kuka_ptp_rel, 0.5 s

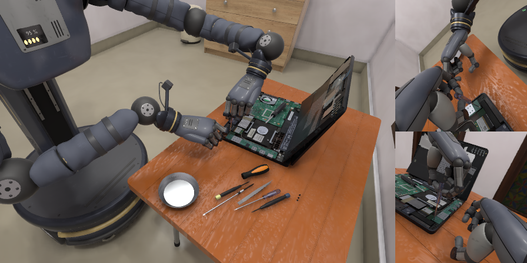R joints 29 5 -62 96 -12 -54 69, 519 149 545, 29 44 -85, 91 14 38, 17, tips 17 25 106, 17 69 107, 6 44 74, -10 40 66, -21 40 59. L joints 57 43 -55 74 103 -85 -77, 545 222 588, -2 -4 -100, 17 98 -4, 1, tips 17 -35 106, 19 -55 108, 6 -45 63, -10 -43 56, -22 -42 51. Torso joints 391. Camera 690 -290 1003, -34 65 -68, 87 49 3

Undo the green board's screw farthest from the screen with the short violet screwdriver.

R: GRIP(17.4)
L: PTP_REL {A1 -8.15, A2 11.66, A3 0.92, A4 21.94, A5 -18.05, A6 26.70, A7 48.47}
L: GRIP(0.0)
